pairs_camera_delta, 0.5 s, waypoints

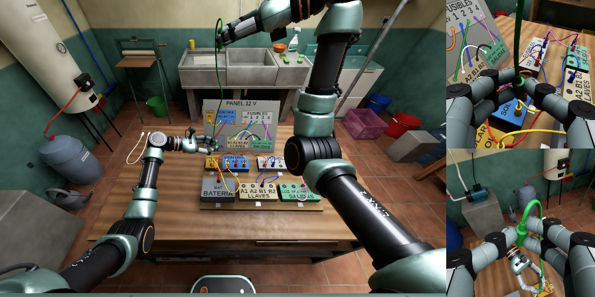R 2 -262 380, -87 6 49, 34 -66 68, 5, tips 0 -11 145, 12 11 146, -12 10 146. L -37 -13 714, 90 3 44, 31 68 -67, 6, tips 0 11 145, 12 -12 146, -12 -12 147. Base. Head 0 48. Camera 747, 0 -67 -74

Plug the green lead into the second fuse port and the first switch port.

R: position x=+24 y=+7 z=+47 rotation rx=-0.5 ry=+0.7 rz=+0.7 grip=-5 thumb thumb_x=+0 thumb_y=+18 thumb_z=-9 index index_x=+0 index_y=-14 index_z=-6 middle middle_x=+0 middle_y=-13 middle_z=-6 | L: position x=-14 y=-13 z=-3 rotation rx=+0.0 ry=-0.7 rz=-0.1 grip=-6 thumb thumb_x=+0 thumb_y=-18 thumb_z=-9 index index_x=+0 index_y=+15 index_z=-6 middle middle_x=+0 middle_y=+15 middle_z=-6 | base forward=+0 left=+0 turn_left=+0.0
